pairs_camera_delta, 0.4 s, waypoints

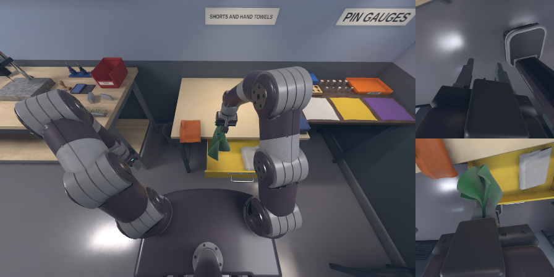R 80 -44 735, -7 50 86, 100 4 6, 10. L -392 141 737, 0 55 84, 90 36 -23, 49. Base. Head 0 56. Camera 1593, 0 -56 -83

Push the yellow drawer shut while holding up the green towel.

R: position x=+7 y=+49 z=+66 rotation rx=-2.6 ry=-13.9 rz=+9.3 grip=-4 | L: position x=+0 y=+0 z=+0 rotation rx=-0.1 ry=-0.1 rz=+0.0 | base forward=+0 left=+0 turn_left=+0.0
